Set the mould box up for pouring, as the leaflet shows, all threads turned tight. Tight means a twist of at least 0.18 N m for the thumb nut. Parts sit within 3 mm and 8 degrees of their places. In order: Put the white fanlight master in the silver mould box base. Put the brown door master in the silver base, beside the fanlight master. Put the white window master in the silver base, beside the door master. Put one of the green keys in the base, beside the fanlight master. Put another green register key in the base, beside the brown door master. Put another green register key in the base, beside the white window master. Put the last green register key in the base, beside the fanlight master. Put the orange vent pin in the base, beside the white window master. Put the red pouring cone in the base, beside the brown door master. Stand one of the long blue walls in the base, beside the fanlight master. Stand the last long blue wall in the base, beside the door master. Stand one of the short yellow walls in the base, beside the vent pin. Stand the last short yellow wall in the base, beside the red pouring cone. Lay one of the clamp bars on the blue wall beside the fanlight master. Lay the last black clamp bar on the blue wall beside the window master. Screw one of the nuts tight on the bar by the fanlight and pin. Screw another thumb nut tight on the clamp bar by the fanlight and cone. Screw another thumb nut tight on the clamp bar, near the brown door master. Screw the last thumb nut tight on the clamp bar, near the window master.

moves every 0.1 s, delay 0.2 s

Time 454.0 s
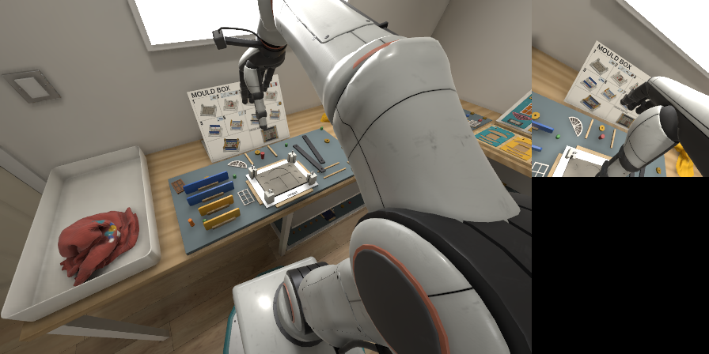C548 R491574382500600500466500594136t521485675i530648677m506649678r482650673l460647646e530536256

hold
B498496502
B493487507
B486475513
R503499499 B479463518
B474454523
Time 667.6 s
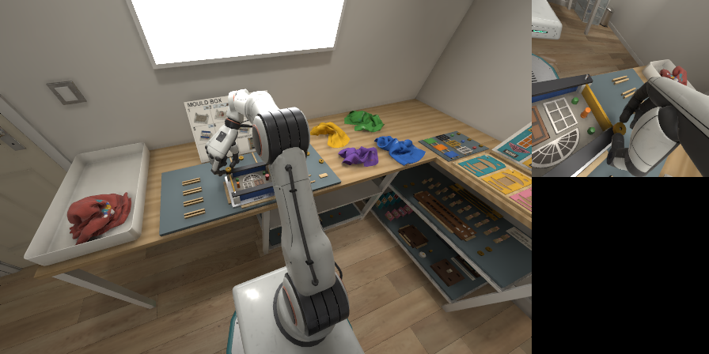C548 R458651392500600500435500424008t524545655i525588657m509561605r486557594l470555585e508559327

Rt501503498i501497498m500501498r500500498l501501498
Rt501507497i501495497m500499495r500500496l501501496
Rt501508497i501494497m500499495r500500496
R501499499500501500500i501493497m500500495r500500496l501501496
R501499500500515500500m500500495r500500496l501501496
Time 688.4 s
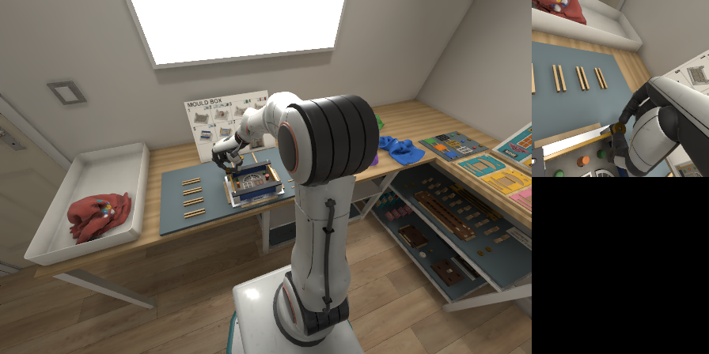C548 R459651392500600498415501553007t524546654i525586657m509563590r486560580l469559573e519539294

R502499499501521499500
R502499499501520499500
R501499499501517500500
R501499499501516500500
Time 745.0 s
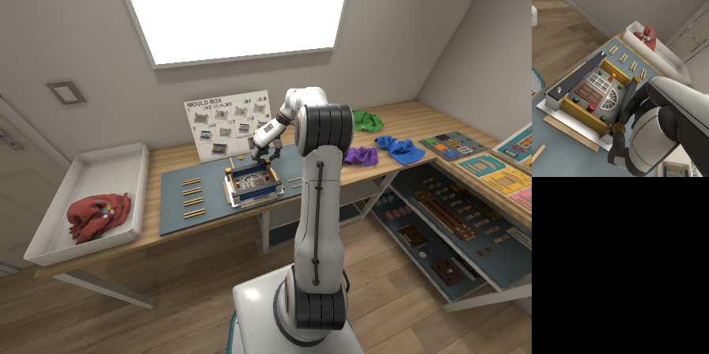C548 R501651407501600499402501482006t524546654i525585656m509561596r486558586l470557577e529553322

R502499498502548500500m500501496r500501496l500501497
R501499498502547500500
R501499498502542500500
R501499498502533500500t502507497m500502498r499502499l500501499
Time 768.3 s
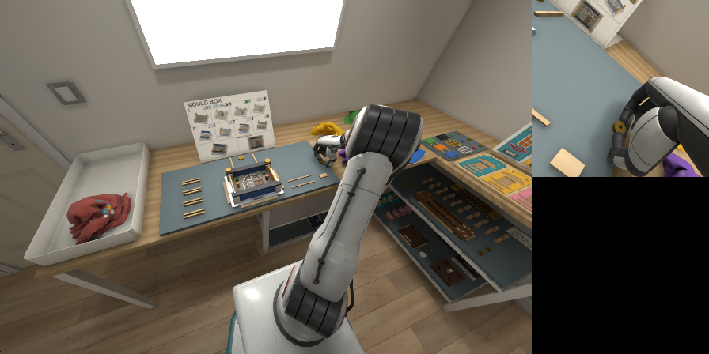C548 R572668425500600501455499589007t525545654i525587656m509561594r486557584l470558576e552553317

R498467497500498499500
R495466495500497500500
R492467493500494500500r500501499
R488470490499491500500
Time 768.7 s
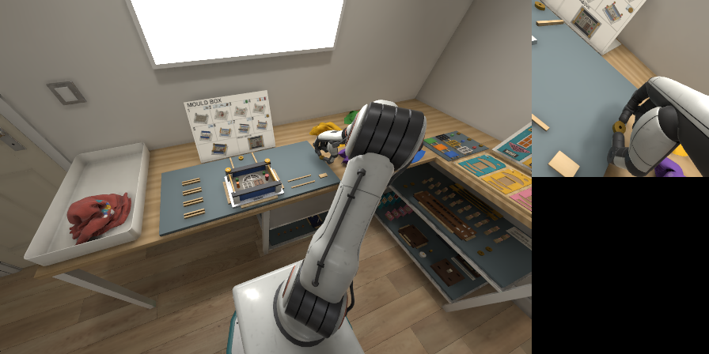C548 R571658424500600501453499588008t524545654i525587656m509563592r486559582l469559574e549549312

R480473484499485500500
R471476477499479501500
R463484470499473501500
R458492465499468501500
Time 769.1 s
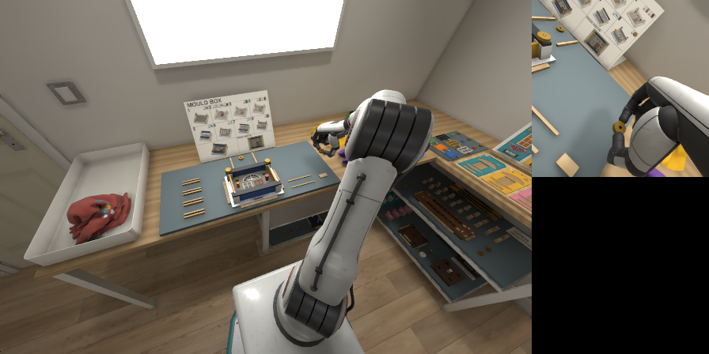C548 R564646419501600501438499579008t524545654i525587656m509563592r486560582l469559574e546546307

R456497464498466500500
R455499464498466501500
R456499464498467501500
R456500464497467501500
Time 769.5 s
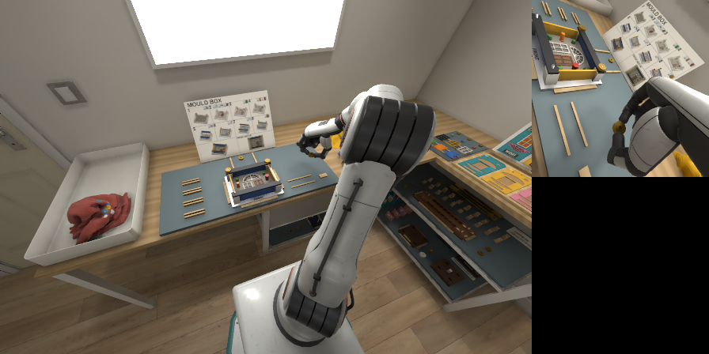C548 R544642403501600502407500536008t524545654i525587656m509563592r486560582l469559574e541543304

R455500464497466501500
R456501464497466501500
R456501464498467501500
R459504467498470500500
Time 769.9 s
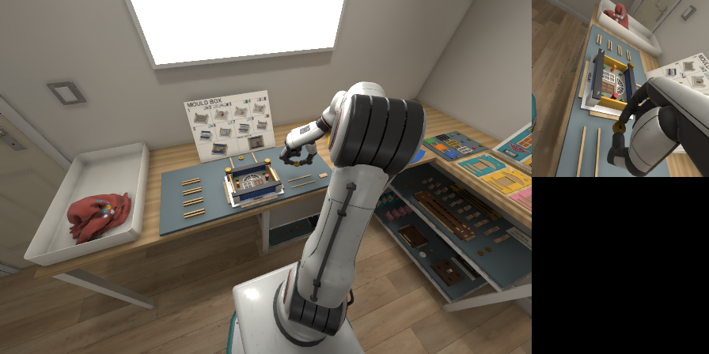C548 R526643387501600501401501487008t524545654i525587656m509563592r486560582l469559574e535542302

R471510476498479500500
R484515486498488501500
R493511494498494502500
hold
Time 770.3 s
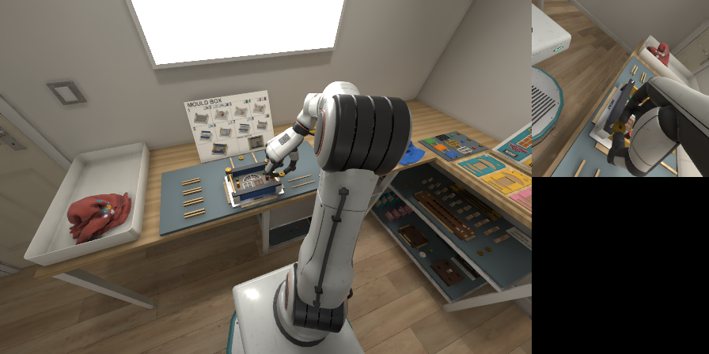C548 R514645377502600501410502457008t524545654i525587656m509563592r486560582l469559574e531541302

hold
hold
R500502499499501502500
R500504499498501503500
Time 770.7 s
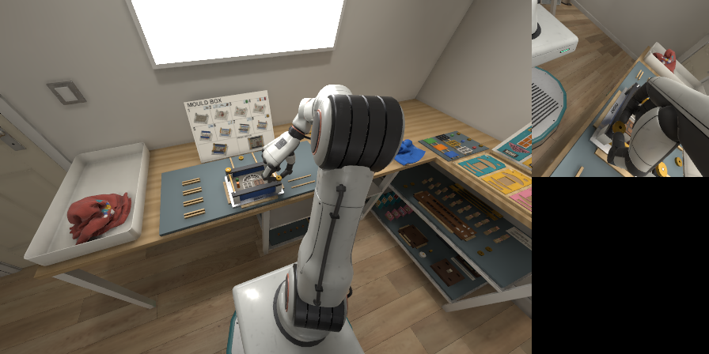C548 R512647376501600500411500454008t524545654i525587656m509563592r486560582l469559574e531541303

R501505499
R500504499500500501500
R500502498
hold
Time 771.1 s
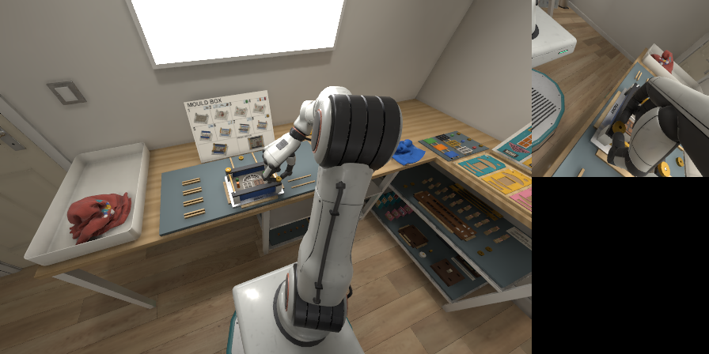C548 R512650376498600498411497455008t524545654i525587656m509563592r486560582l469559574e531542305

hold
hold
R500501500t501505498i500495498m500500499r499501499
R500503500t501506498m500500498r499501498l500500499
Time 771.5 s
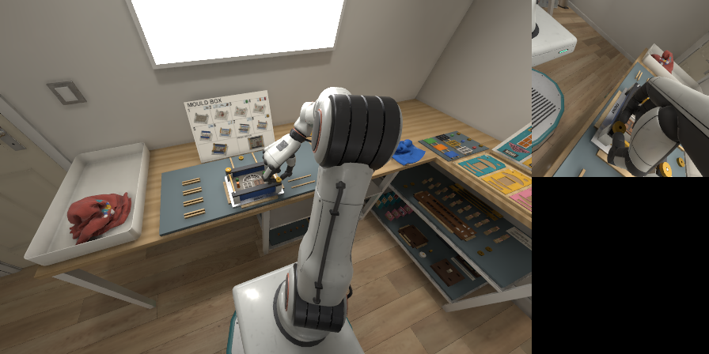C548 R512650376498600498411497455008t524545654i525587656m509563592r486560582l469559574e531542305

R500503499m500501498
R501501499500504500500i501495498
R502500499500524500500r500501499l500501499
R502499499501546499500m500500499
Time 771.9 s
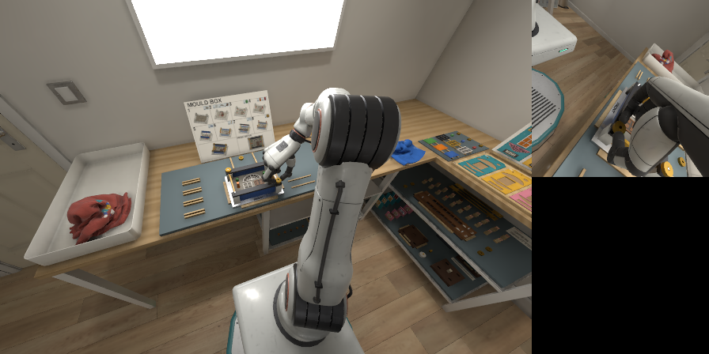C548 R512651376498600498410497457008t524546654i525587656m509564590r485560580l469559573e532542305

R503499498501556499500
R503499498502557500500
R503499497502552500500
R502498497502545499500
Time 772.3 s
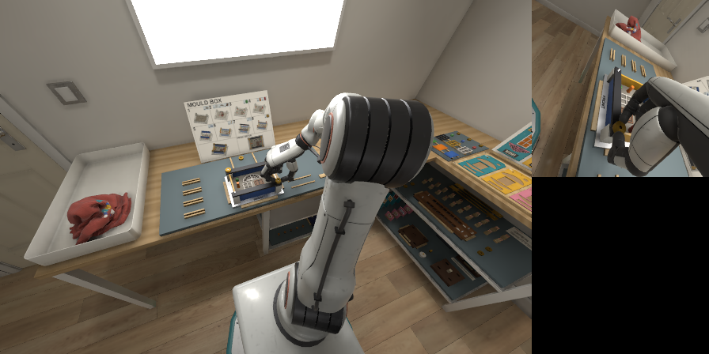C548 R513651376498600498402499521008t524546654i525587656m509564589r486561580l468560572e530536285

R501499497502539499500
R501499497502531499500
R501499498502522499500
R500499498501518499500
